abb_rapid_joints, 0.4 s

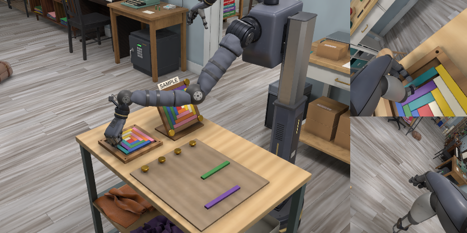R joints 111 11 -86 111 -104 97 -81, 438 54 391, 0 0 -100, 100 0 0, 96, tips 15 -12 123, 21 106 124, 4 106 125, -13 107 122, -28 104 102. L joints 14 40 42 59 2 -77 32, 347 753 30, -8 -19 -98, -12 -97 20, 0, tips 15 -36 123, 16 -58 124, 7 -44 67, -10 -42 59, -22 -41 53. Torso joints 778. Base. Camera -774 1639 992, 57 -65 -51, -76 -65 -2
T_ROB_R: MoveAbsJ [111.1,11.1,-85.5,111.4,-104.1,96.8,-81.1], vmax, fine, tool0;
T_ROB_R: g_MoveTo 96.0;
T_ROB_R: Set_thumb [14.9,-12.0,123.1];
T_ROB_R: Set_index [21.1,105.6,124.2];
T_ROB_R: Set_middle [3.9,106.3,125.3];
T_ROB_R: Set_ring [-12.6,106.7,121.6];
T_ROB_R: Set_little [-28.2,104.3,102.2];
T_ROB_L: MoveAbsJ [14.2,39.8,41.7,58.7,1.5,-76.9,31.7], vmax, fine, tool0;
T_ROB_L: g_MoveTo 0.0;
T_ROB_L: Set_thumb [15.4,-36.3,122.9];
T_ROB_L: Set_index [15.9,-58.1,124.3];
T_ROB_L: Set_middle [6.6,-43.8,66.6];
T_ROB_L: Set_ring [-10.3,-41.9,58.8];
T_ROB_L: Set_little [-21.6,-40.6,53.3];
Set_torso [777.8];
Set_base [0.0,0.0,0.0];

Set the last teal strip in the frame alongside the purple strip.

T_ROB_R: MoveAbsJ [111.1,11.0,-85.5,111.4,-104.1,96.8,-81.1], vmax, fine, tool0;
T_ROB_L: MoveAbsJ [14.1,39.8,41.7,58.7,1.6,-76.9,31.7], vmax, fine, tool0;
T_ROB_L: g_MoveTo 12.7;
T_ROB_L: Set_thumb [15.3,-27.3,124.1];
T_ROB_L: Set_index [14.7,-66.6,125.2];
T_ROB_L: Set_middle [6.6,-43.8,71.6];
T_ROB_L: Set_ring [-10.1,-41.9,64.6];
T_ROB_L: Set_little [-21.5,-40.5,57.8];
Set_base [0.0,0.1,0.0];
